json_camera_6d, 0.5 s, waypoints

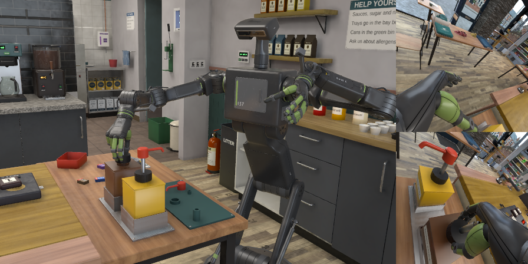R -280 87 1376, -2 97 23, -24 22 -95, 48, tips 14 14 124, 24 77 125, 6 77 125, -11 42 56, -22 42 51. L 249 -79 1164, -87 48 -13, -36 -43 83, 96, tips 15 12 123, 21 -106 124, 4 -106 125, -13 -107 122, -28 -104 102. Base. Camera 613, 2 -97 -24
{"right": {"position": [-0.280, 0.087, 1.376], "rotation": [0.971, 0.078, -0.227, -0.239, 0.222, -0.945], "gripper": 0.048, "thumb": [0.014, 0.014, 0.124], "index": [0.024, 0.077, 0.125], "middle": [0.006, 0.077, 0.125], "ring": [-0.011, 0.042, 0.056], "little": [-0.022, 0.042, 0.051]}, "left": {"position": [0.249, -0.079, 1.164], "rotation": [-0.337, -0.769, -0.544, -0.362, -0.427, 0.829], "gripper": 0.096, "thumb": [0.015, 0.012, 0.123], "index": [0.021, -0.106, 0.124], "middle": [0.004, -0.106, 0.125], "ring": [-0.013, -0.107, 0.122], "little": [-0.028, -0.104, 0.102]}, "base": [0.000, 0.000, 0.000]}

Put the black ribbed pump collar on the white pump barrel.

{"right": {"position": [-0.280, 0.090, 1.377], "rotation": [0.404, 0.226, -0.887, -0.915, 0.076, -0.397], "gripper": 0.033, "thumb": [0.018, 0.044, 0.117], "index": [0.022, 0.061, 0.123], "middle": [0.006, 0.062, 0.121], "ring": [-0.011, 0.043, 0.056], "little": [-0.021, 0.041, 0.052]}, "left": {"position": [0.249, -0.079, 1.163], "rotation": [-0.336, -0.770, -0.543, -0.362, -0.426, 0.829], "gripper": 0.096, "thumb": [0.015, 0.012, 0.123], "index": [0.021, -0.106, 0.124], "middle": [0.004, -0.106, 0.125], "ring": [-0.013, -0.107, 0.122], "little": [-0.028, -0.104, 0.102]}, "base": [0.000, 0.000, 0.000]}
